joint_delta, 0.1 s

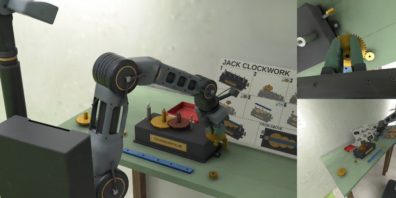R joints 22 6 113 0 37 -1, 484 -173 130, 38 -15 -91, -37 -93 0, 15. Torso joints 378. Base. Camera -885 -710 893, 79 46 -41, 49 -87 -3

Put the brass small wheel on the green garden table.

R529562498500440500485
